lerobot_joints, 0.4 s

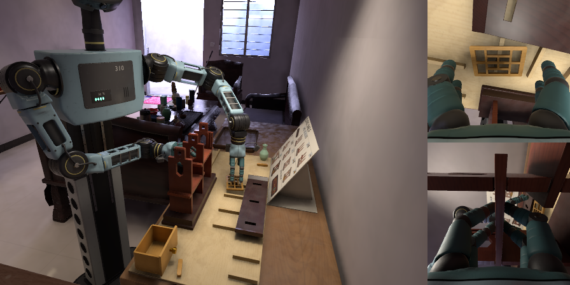R joints 11 -6 -93 81 -81 -68 -87, 317 212 176, 91 40 0, 1 -2 -100, 3, tips 19 -8 130, 19 11 130, -19 10 131, -19 -9 131. L joints 61 70 -89 101 -105 67 -20, 423 357 85, 0 0 -100, 59 -80 0, 112, tips 18 72 128, 19 -72 128, -19 -73 128, -19 72 129. Torso joints 840. Base. Camera 945 -483 628, -56 73 -39, 78 62 3
{"right_j1.pos": 10.9, "right_j2.pos": -5.9, "right_j3.pos": -92.8, "right_j4.pos": 80.7, "right_j5.pos": -80.8, "right_j6.pos": -68.2, "right_j7.pos": -86.9, "right_grip.pos": 3, "right_thumb_x.pos": 18.6, "right_thumb_y.pos": -8.4, "right_thumb_z.pos": 130.3, "right_index_x.pos": 18.6, "right_index_y.pos": 10.6, "right_index_z.pos": 130.3, "right_middle_x.pos": -18.6, "right_middle_y.pos": 9.8, "right_middle_z.pos": 130.7, "right_ring_x.pos": -18.6, "right_ring_y.pos": -9.2, "right_ring_z.pos": 130.8, "left_j1.pos": 61.3, "left_j2.pos": 70.2, "left_j3.pos": -88.5, "left_j4.pos": 100.6, "left_j5.pos": -105.1, "left_j6.pos": 66.9, "left_j7.pos": -20.2, "left_grip.pos": 100, "left_thumb_x.pos": 18.4, "left_thumb_y.pos": 72.1, "left_thumb_z.pos": 128.4, "left_index_x.pos": 18.6, "left_index_y.pos": -72.1, "left_index_z.pos": 128.2, "left_middle_x.pos": -18.6, "left_middle_y.pos": -72.7, "left_middle_z.pos": 128.4, "left_ring_x.pos": -18.6, "left_ring_y.pos": 72.0, "left_ring_z.pos": 128.6, "t1.pos": 840.4, "forward.pos": 0.0, "left.pos": 0.0, "turn_left.pos": 0.0}

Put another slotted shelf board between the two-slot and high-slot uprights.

{"right_j1.pos": 10.9, "right_j2.pos": -5.9, "right_j3.pos": -92.7, "right_j4.pos": 80.7, "right_j5.pos": -80.8, "right_j6.pos": -68.2, "right_j7.pos": -86.9, "right_grip.pos": 4, "right_thumb_x.pos": 18.6, "right_thumb_y.pos": -10.7, "right_thumb_z.pos": 130.4, "right_index_x.pos": 18.6, "right_index_y.pos": 12.9, "right_index_z.pos": 130.4, "right_middle_x.pos": -18.6, "right_middle_y.pos": 12.1, "right_middle_z.pos": 130.8, "right_ring_x.pos": -18.6, "right_ring_y.pos": -11.5, "right_ring_z.pos": 130.9, "left_j1.pos": 58.6, "left_j2.pos": 67.6, "left_j3.pos": -89.7, "left_j4.pos": 96.8, "left_j5.pos": -106.5, "left_j6.pos": 63.2, "left_j7.pos": -20.4, "left_grip.pos": 100, "left_thumb_x.pos": 18.4, "left_thumb_y.pos": 72.4, "left_thumb_z.pos": 128.3, "left_index_x.pos": 18.6, "left_index_y.pos": -72.5, "left_index_z.pos": 128.0, "left_middle_x.pos": -18.6, "left_middle_y.pos": -73.0, "left_middle_z.pos": 128.2, "left_ring_x.pos": -18.6, "left_ring_y.pos": 72.4, "left_ring_z.pos": 128.4, "t1.pos": 840.4, "forward.pos": 0.0, "left.pos": -0.1, "turn_left.pos": 0.0}
